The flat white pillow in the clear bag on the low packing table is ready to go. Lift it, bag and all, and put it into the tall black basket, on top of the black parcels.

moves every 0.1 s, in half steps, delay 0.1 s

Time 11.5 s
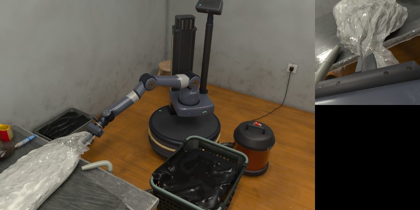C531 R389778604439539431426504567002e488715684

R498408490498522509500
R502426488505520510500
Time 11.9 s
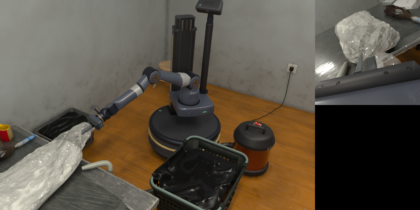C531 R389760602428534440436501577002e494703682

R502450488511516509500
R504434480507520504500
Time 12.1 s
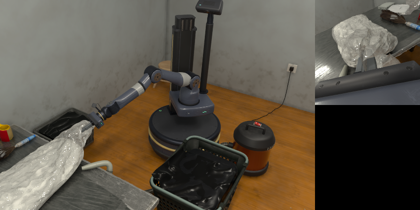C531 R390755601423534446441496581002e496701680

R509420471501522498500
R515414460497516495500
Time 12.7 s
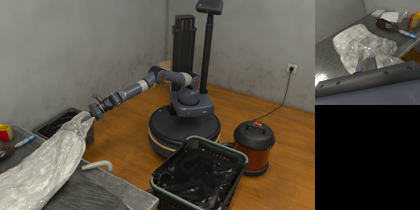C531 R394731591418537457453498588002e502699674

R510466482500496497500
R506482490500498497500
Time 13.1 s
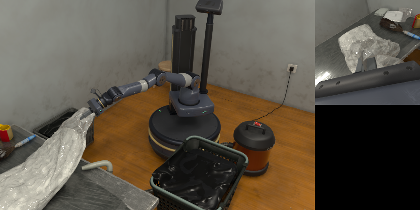C531 R395724586420541455451500587002e502703672

hold
hold
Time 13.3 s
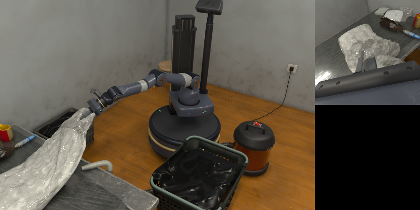C531 R395724586420541455451500587002e502703671

hold
hold
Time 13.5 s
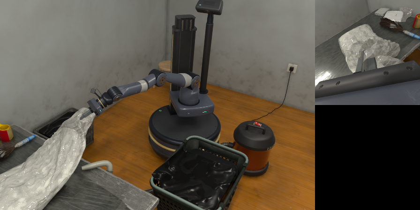C531 R395724586420541455451500587002e502703671

hold
R503496500
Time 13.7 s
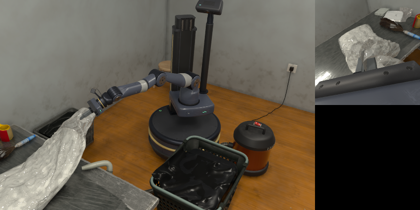C531 R395724586420541455451500587002e502703671

hold
hold
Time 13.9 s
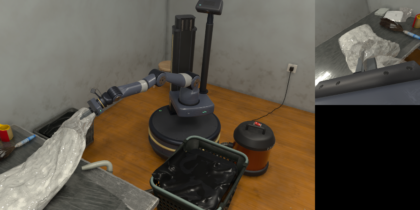C531 R395723586420541455451500587002e502703672

hold
hold
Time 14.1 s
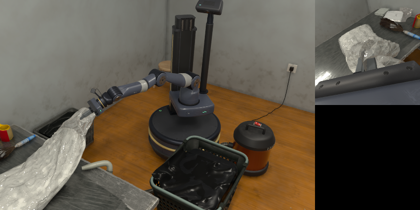C531 R395723586420541455451500587002e502703672

R502496501
R502490501e498496499
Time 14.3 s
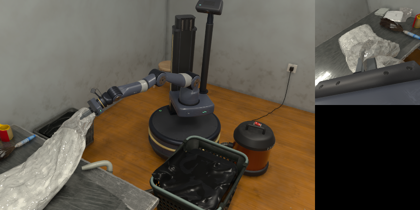C531 R395723586420541455451500587002e502703672

R500482500e498490499
R501476498e498480499
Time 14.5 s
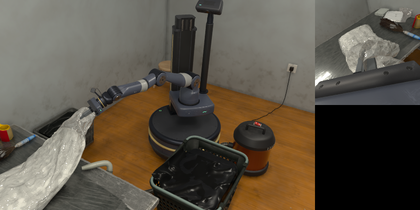C531 R395722586420541455451500587002e502703672

R503472500e500472500
R503466500e500468500
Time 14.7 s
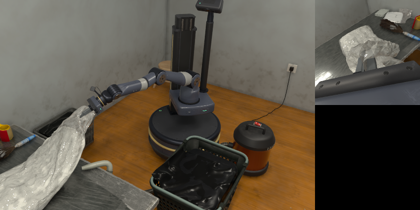C531 R395720586420541455451500587002e502700671

R503458500e500464500
R502454501e498464499
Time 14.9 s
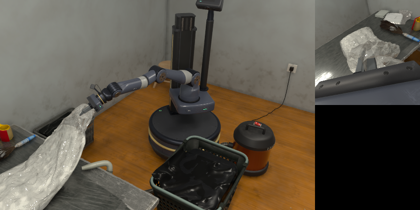C531 R395716586420541455451500587002e502697672

R502452501e498466499
R502456501e498466499
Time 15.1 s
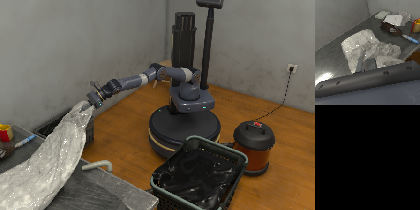C531 R395711586420541455451500587002e502693672

R501460498e498468499
R501464498e498466499
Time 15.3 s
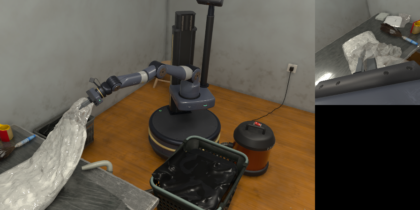C531 R395706586420541455451500587002e502689672

R503460500e500462500
R503462500e500464500
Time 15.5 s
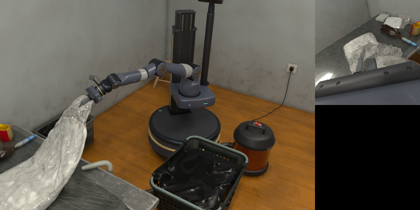C531 R395703586420541455451500587002e502685671

R503462500e500464500
R502464501e498466499
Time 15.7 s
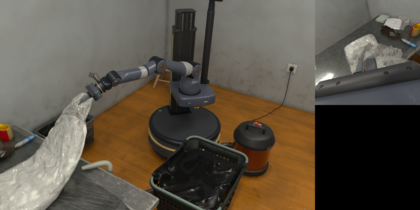C531 R396699586420541455451500587002e502681671

R502460501e498468499
R502462501e498468499
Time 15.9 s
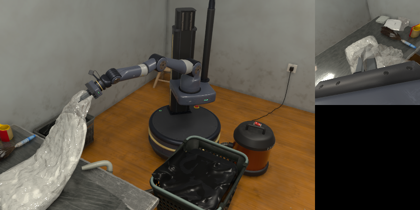C531 R395695586420541455451500587002e502678671

R501468498e498468499
R501462498e498464499
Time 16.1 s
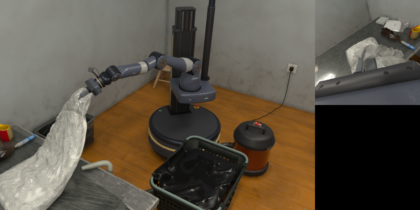C531 R395691586420541455451500587002e502674672

R503458500e500460500
R503456500e500462500
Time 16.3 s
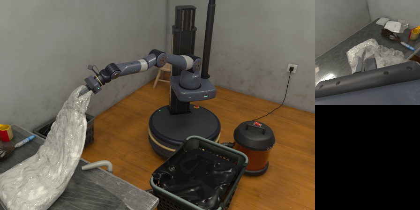C531 R395687586420541455451500587002e502670671

R503460500e498466499
R503462500e500464500
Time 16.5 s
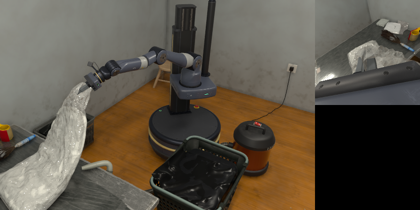C531 R395683586420541455451500587002e502666671

R502460501e500464500
R502462501e498464499
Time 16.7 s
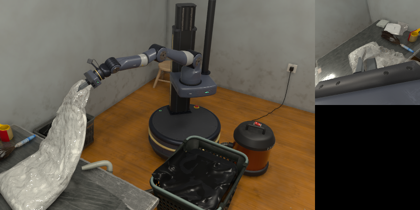C531 R395678586420541455451500587002e502660671

R502460501e498466499
R503462500e498468499
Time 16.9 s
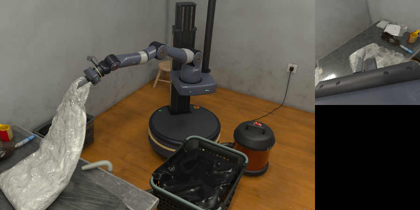C531 R395675586420541455451500587002e502658672

R503464500e498468499
R503464500e498468499
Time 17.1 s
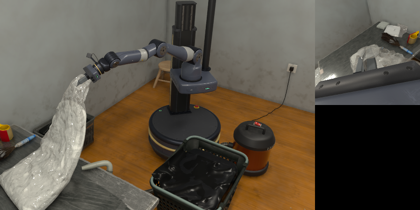C531 R395671586420541455451500587002e502653672

R503466500e498468499
R503466500e498468499
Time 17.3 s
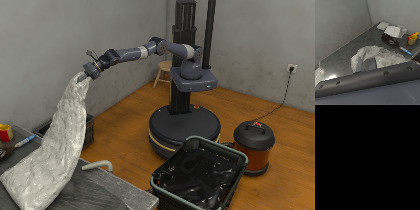C531 R395668586420541455451500587002e502651672

R503466500e498468499
R503466500e498468499
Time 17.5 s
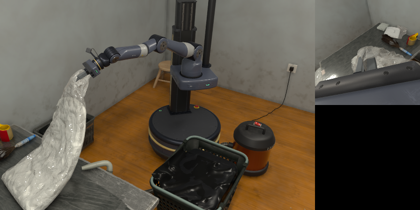C531 R395664586420541455451500587002e502645672

R503462500e498468499
R503462500e498468499
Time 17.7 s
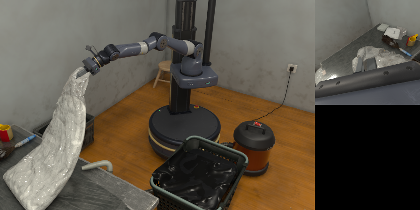C531 R395661586420541455451500587002e502644672

R502466501e498468499
R502464501e498470499
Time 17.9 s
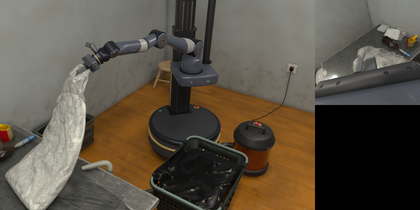C531 R395657586420541455451500587002e502638672

R503464500e498470499
R503466500e498468499
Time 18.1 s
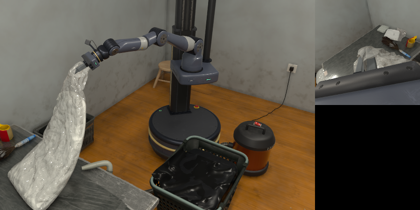C531 R395654586420541455451500587002e502637672

R503466500e498468499
R503462500e498468499
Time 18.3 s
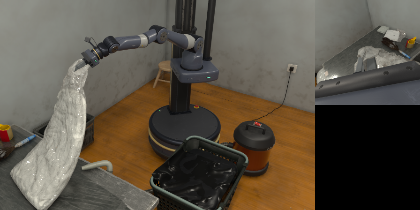C531 R395650586420541455451500587002e502631672

R503462500e498468499
R503464500e498468499
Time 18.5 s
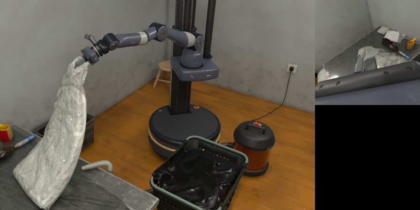C531 R395647586420541455451500587002e502630672

R503466500e498468499
R503464500e498468499
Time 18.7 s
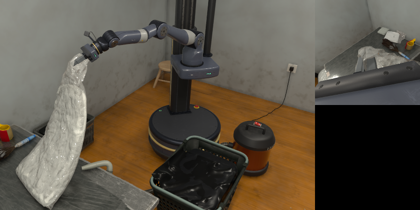C531 R395643586420541455451500587002e502626672

R502462501e498468499
R502462501e498468499
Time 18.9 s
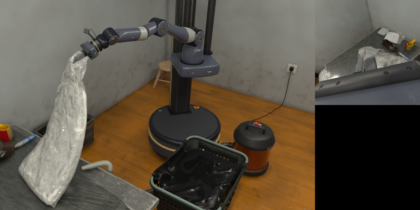C531 R396640586420541455451500587002e502622671

R503464500e498468499
R503462500e498466499
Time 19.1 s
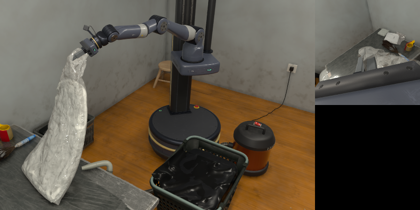C531 R395636586420541455451500587002e502619672

R503462500e498466499
R503462500e498466499
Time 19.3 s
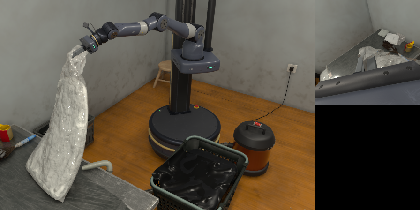C531 R395632586420541455451500587002e502615671

R503462500e498466499
R503466500e500466500
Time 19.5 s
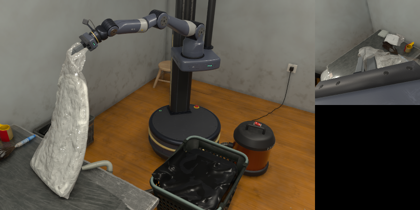C531 R395629586420541455451500587002e502611671

R503470500e500464500
R503478500e500470500
